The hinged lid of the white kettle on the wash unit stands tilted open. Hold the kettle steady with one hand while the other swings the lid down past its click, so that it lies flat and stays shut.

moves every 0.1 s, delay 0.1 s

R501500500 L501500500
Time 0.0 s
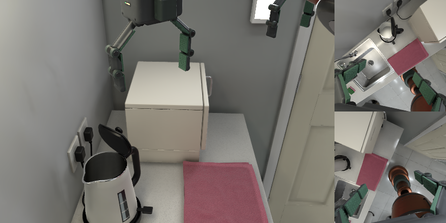C533 R587571464500600500581500558138e669524484 L495569389500600500581500558138e552514321

R501501500 L501501500
R501506500e499510501 L501505500e501504501
R500512500e498519502 L500511500e502510501
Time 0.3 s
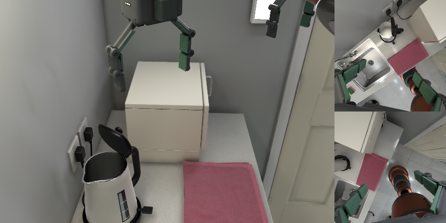C533 R587571464500600500581500558138e669524485 L495569389500600500581500558138e552514321

R500520500e497528503 L500519500e502517502
R500526501e497532503 L500526501e501523501
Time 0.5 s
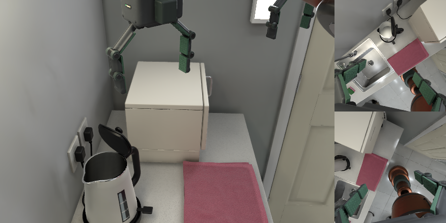C533 R587574464500600500581500558138e669529485 L495571389500600500581500558138e552516321

R500531500e497536504 L500532500e500527500
R501533500e498537505 L501533500e499528499
